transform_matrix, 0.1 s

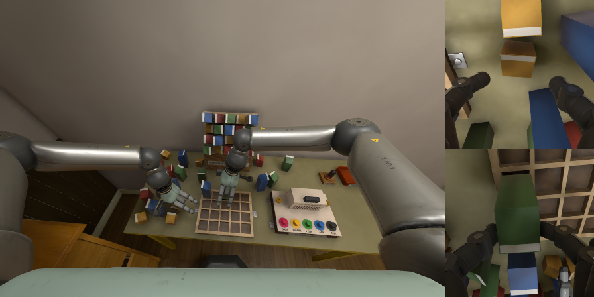R 457 -8 119, 0 18 -98, -100 7 1, 34, tips 0 -28 145, 23 82 144, 0 24 146, -23 82 144. L 401 230 81, 1 0 -100, 26 97 0, 60, tips 0 40 145, 23 -103 129, 0 -38 146, -23 -103 129. Base. Camera 134 2 766, 66 0 -75, 1 -100 0
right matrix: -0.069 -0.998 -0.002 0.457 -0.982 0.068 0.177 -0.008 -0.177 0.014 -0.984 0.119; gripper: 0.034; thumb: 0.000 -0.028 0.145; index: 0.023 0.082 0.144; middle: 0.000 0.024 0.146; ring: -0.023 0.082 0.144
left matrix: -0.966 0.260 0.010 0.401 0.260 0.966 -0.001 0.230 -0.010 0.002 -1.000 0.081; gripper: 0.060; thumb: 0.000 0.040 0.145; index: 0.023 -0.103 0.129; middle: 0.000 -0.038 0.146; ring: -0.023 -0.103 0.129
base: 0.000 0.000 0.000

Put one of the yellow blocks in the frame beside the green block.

right matrix: -0.069 -0.998 -0.001 0.457 -0.981 0.068 0.180 -0.007 -0.179 0.013 -0.984 0.117; gripper: 0.019; thumb: 0.000 -0.004 0.137; middle: 0.000 -0.010 0.131
left matrix: -0.967 0.255 0.009 0.400 0.255 0.967 0.005 0.229 -0.007 0.008 -1.000 0.075; gripper: 0.061; index: 0.023 -0.103 0.130; ring: -0.023 -0.103 0.130
